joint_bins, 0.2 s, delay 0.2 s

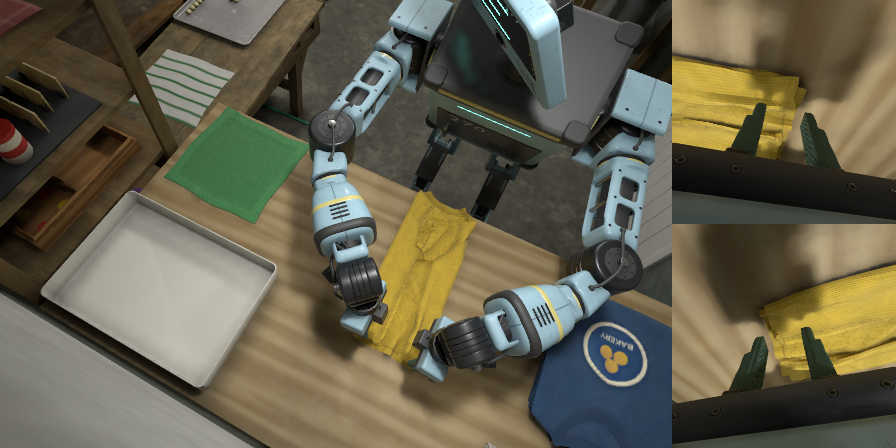R joints 121 9 -88 52 97 -82 -48, 655 -45 62, 1 21 -98, -100 -2 -1, 39. L joints 117 13 -82 54 92 -85 -50, 659 76 59, 0 -21 -98, 100 0 0, 40. Torso joints 338. Base. Camera 922 -24 991, -42 -19 -89, -48 88 4

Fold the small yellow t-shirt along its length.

128 126 128 124 128 127 126 89 128 128 128 128 128 128 128 93 128 128 128 128
